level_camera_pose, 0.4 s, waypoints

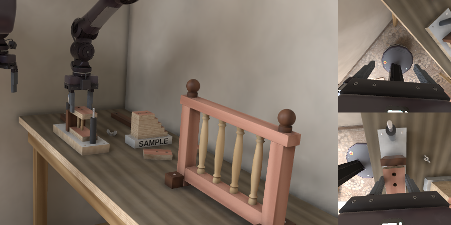R -289 415 1639, 0 100 0, 83 0 56, 55. L -584 361 1657, 1 100 0, 95 -1 -32, 110. Base. Camera 540, 2 24 97, 100 -7 0
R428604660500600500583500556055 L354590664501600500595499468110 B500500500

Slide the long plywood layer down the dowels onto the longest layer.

R428615659500600500584500555045 L354590664500600500595500468110
